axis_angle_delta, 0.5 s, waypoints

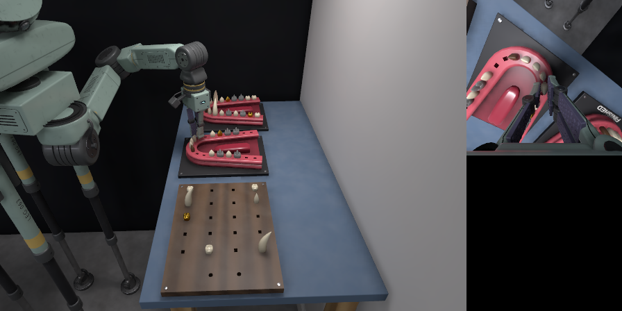R 531 200 58, 0 -1 -100, -70 72 -1, 12. Camera 770 -622 584, -12 80 -59, 99 14 -1

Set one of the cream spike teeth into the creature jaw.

position: 0.0 0.0 -0.8; rotation: 0.53 -0.10 0.85 0.9; gripper: 0.0
